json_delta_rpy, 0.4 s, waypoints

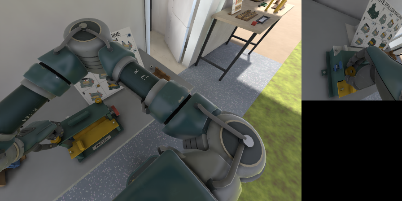R 393 161 154, 0 1 -100, 83 -56 -1, 18, tips 14 30 124, 24 63 125, 5 64 125, -10 41 57, -21 41 51. Base. Head -39 57. Camera 106 -44 547, 42 -35 -84, -63 -77 0

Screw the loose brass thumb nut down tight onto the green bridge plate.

{"arm": {"position": {"x": 0.7, "y": 0.1, "z": 0.2}, "rotation": {"roll": -0.4, "pitch": -0.1, "yaw": -49.0}, "grip": 0.03, "thumb": {"thumb_x": 4.0, "thumb_y": 25.5, "thumb_z": -10.0}, "index": {"index_x": -2.0, "index_y": -11.3, "index_z": -3.6}, "middle": {"middle_x": 0.2, "middle_y": -11.0, "middle_z": -4.5}, "ring": {"ring_x": -0.5, "ring_y": 0.4, "ring_z": -0.4}, "little": {"little_x": 0.4, "little_y": 0.1, "little_z": -0.2}}, "base": {"forward": 0.5, "left": -0.6, "turn_left": 0.0}, "head": {"pan": 0.4, "tilt": 0.0}}
